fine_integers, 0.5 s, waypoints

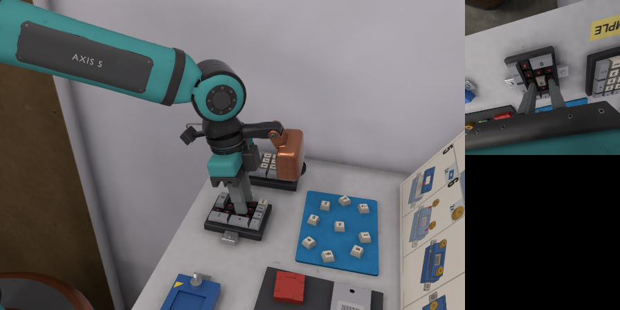R 616 115 40, 20 -5 -98, 27 96 0, 25. Camera 623 -497 566, -4 82 -57, 100 3 -1
61554,11523,3974,4041,29034,-382,2499

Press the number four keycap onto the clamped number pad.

64800,9167,8307,-191,28808,36,2523
